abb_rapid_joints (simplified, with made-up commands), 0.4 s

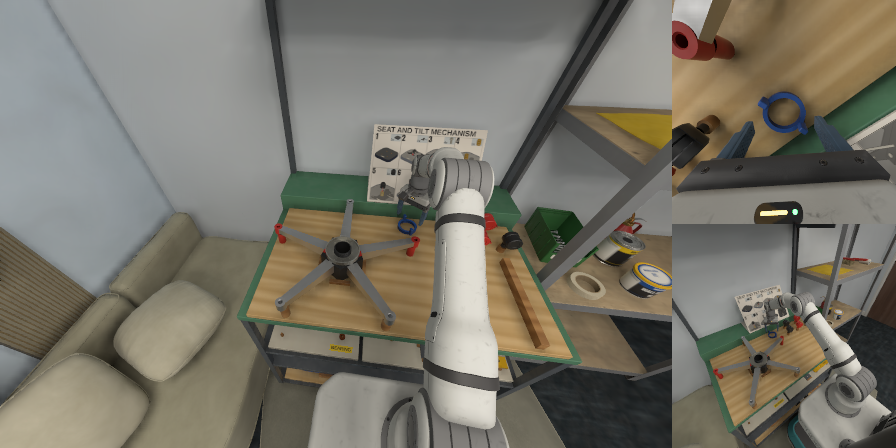R joints 2 56 65 0 59 -147, 749 -29 82, 0 0 -100, 58 81 0, 86. Torso joints 497. Base. Camera 5 161 737, 71 10 -70, 14 -99 0
MoveAbsJ [2.4,56.1,64.9,-0.1,59.0,-146.9], v10, fine, tool0;
g_MoveTo 86.2;
Set_torso [497.0];
Set_base [0.0,0.0,0.0];

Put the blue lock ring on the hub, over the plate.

MoveAbsJ [2.4,59.6,65.1,-0.1,55.3,-146.8], v150, fine, tool0;
